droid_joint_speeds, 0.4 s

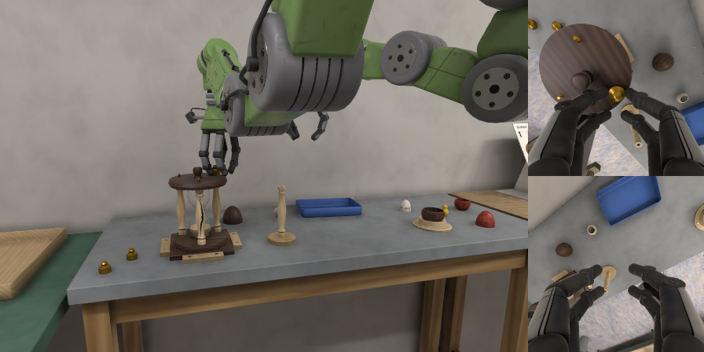R joints 0 2 97 16 116 153 -100, 543 -194 262, 0 0 -100, -80 -60 0, 37, tips 18 -27 147, 18 26 147, -18 26 147, -18 -26 147. L joints -18 29 35 52 68 -157 -155, 597 32 188, 0 0 -100, 50 -87 0, 21, tips 19 19 147, 18 -18 147, -18 -14 146, -18 15 146. Torso joints 819. Base. Camera -131 440 334, 79 -58 -20, -60 -80 -1

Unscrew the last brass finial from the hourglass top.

[0.00, 0.00, 0.00, 0.00, 0.00, 0.00, 0.00, 0.71, 0.000, 0.000, 0.000, 0.000, 0.000, 0.000, 0.000, 0.000, 0.000, 0.000, 0.000, 0.000, -0.01, 0.03, 0.10, -0.20, -0.19, 0.21, 0.73, 0.98, 0.000, -0.028, -0.008, 0.000, 0.041, -0.013, 0.000, 0.027, -0.013, 0.000, -0.027, -0.013, 0.000, 0.000, 0.000, 0.000]
